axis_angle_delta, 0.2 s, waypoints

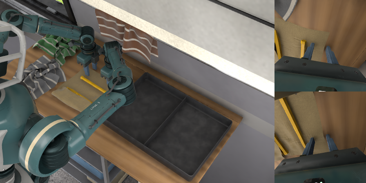R 552 -28 15, -2 0 -100, 100 -1 -2, 40. L 549 103 18, -3 0 -100, 100 -1 -3, 40. Base. Camera -255 -763 1290, 51 38 -78, 60 -80 0

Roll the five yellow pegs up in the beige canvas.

right position: 0.0 0.0 -0.1
left position: 0.0 0.0 -0.1
base: 0.0 0.0 0.0
